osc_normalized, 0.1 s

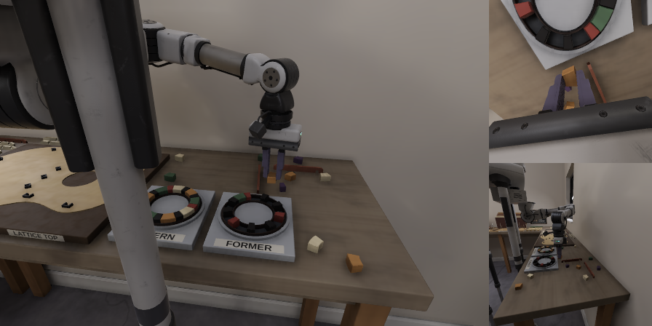R 368 -404 934, 0 -1 -100, 45 89 -1, 20. Base. Camera -157 -253 1220, 89 -14 -44, -14 -99 2

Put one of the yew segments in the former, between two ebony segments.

[-0.084, 0.150, 0.004, -0.004, 0.005, 0.014, 1.00, 0.000, 0.000, 0.000]
